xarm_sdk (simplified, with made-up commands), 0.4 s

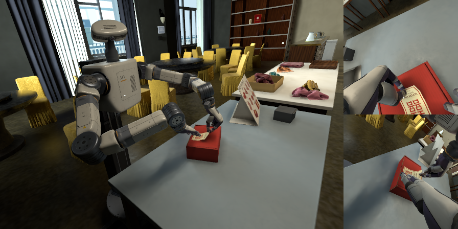R 511 -157 131, 0 -8 -100, 8 99 -8, 30, tips 56 104 74, 27 143 97, 4 153 102, -17 145 98, -40 123 85. L 596 32 127, -37 -7 -93, -89 -26 37, 0, tips 15 -39 124, 17 -49 124, 6 -45 63, -10 -43 56, -22 -41 51. Base. Camera 787 -787 597, -41 82 -40, 91 42 -8
right.set_servo_cartesian([511.4, -156.9, 130.9, -175.2, 0.1, 175.7])
right.set_gripper_position(262)
right.move_thumb(55.8, 103.9, 74.1)
right.move_index(26.9, 143.5, 96.8)
right.move_middle(4.3, 153.3, 101.8)
right.move_ring(-17.3, 144.7, 97.6)
right.move_little(-40.3, 122.6, 85.4)
left.set_servo_cartesian([596.1, 31.9, 126.5, 158.3, 2.2, -74.4])
left.set_gripper_position(0)
left.move_thumb(15.4, -39.2, 123.7)
left.move_index(17.0, -49.0, 124.5)
left.move_middle(6.2, -45.1, 62.7)
left.move_ring(-9.7, -43.3, 55.6)
left.move_little(-21.9, -41.3, 51.1)
base.move(0.0, 0.0, 0.0)

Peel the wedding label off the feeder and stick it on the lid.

right.set_servo_cartesian([506.4, -111.7, 103.6, -175.2, 0.1, 176.2])
right.set_gripper_position(264)
right.move_thumb(55.8, 103.9, 74.0)
right.move_index(26.7, 143.6, 97.0)
right.move_middle(4.0, 153.0, 102.3)
right.move_ring(-17.4, 143.9, 98.2)
right.move_little(-40.2, 122.8, 85.7)
left.set_servo_cartesian([596.2, 32.2, 126.4, 158.3, 2.2, -74.4])
left.move_thumb(19.4, -54.3, 117.9)
left.move_index(20.5, -32.2, 116.5)
left.move_ring(-9.8, -42.7, 55.8)
left.move_little(-21.4, -41.1, 51.6)
base.move(0.0, 0.1, 0.0)
